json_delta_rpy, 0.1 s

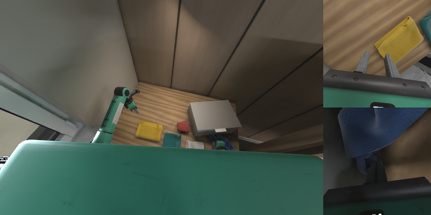R 359 -403 817, 61 -4 -79, -79 5 -61, 3. L 538 222 978, -3 -26 -97, -84 -51 16, 36. Base. Head 3 58. Camera 120 5 1703, 53 3 -85, 5 -100 0

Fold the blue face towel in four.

{"right": {"position": {"x": -2.8, "y": -0.3, "z": 4.8}, "grip": 0.00}, "left": {"position": {"x": 0.5, "y": -0.1, "z": -0.3}}}
